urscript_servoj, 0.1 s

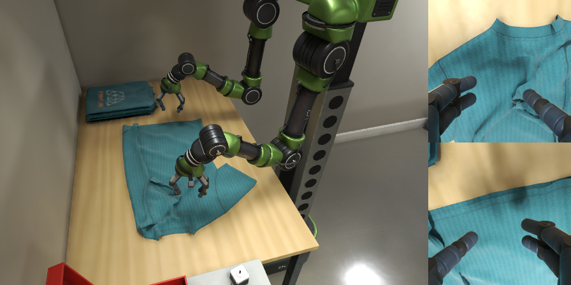R joints 1 -3 130 -9 -84 -169, 477 -243 933, 6 0 -100, -97 25 -6, 53, tips 0 -35 145, 12 35 147, -12 35 146. L joints 12 3 123 18 -88 159, 507 278 932, 4 -1 -100, 97 -25 4, 57, tips 0 38 145, 12 -36 147, -12 -36 146. Torso joints 609. Base. Camera 627 953 1716, -22 -74 -64, -96 28 1
servoj([0.0167, -0.0546, 2.2761, -0.1502, -1.4742, -2.9417]) # right
rq_move(148) # right
set_thumb([0.000, -0.035, 0.145]) # right
set_index([0.012, 0.035, 0.147]) # right
set_middle([-0.012, 0.035, 0.146]) # right
servoj([0.2145, 0.0562, 2.1538, 0.3057, -1.5284, 2.7692]) # left
rq_move(140) # left
set_thumb([0.000, 0.038, 0.145]) # left
set_index([0.012, -0.036, 0.147]) # left
set_middle([-0.012, -0.036, 0.146]) # left
set_torso([0.609])
set_base([0.000, 0.000, 0.0000])

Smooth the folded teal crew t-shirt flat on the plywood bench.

servoj([0.0019, -0.0550, 2.3267, -0.1554, -1.5780, -2.9507]) # right
set_thumb([0.000, -0.036, 0.146]) # right
servoj([0.2450, 0.1022, 2.1419, 0.3164, -1.6025, 2.7624]) # left
set_middle([-0.012, -0.037, 0.147]) # left
